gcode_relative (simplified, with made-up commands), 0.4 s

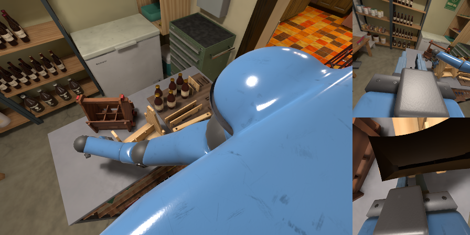R 546 -40 65, -2 -43 -90, -100 5 0, 24. L 270 402 445, 96 -24 -13, -24 -97 5, 26. Base. Camera 79 -50 878, 37 -39 -84, -72 -69 0

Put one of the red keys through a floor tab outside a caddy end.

T1 G91 G1 X-0.2 Y0.4 Z-19.6 A0.0 B0.0 C0.0 S0.2
